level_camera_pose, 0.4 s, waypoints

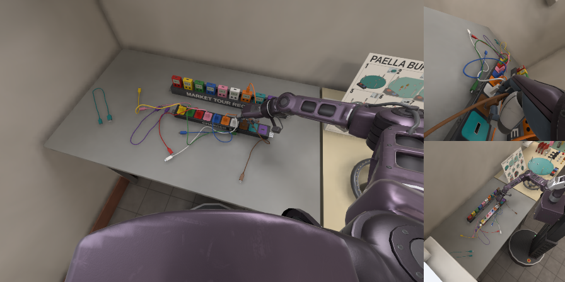R 136 591 389, -8 99 13, -95 -12 29, 4, tips 12 29 89, 15 53 93, 5 38 52, -8 36 47, -18 35 43. Base. Head 0 63. Camera 1433, 0 89 46, 100 0 0
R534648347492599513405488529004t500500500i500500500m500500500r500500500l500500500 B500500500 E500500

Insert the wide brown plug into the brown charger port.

R534650347491599511404489524000t507527480i507469474 E501500
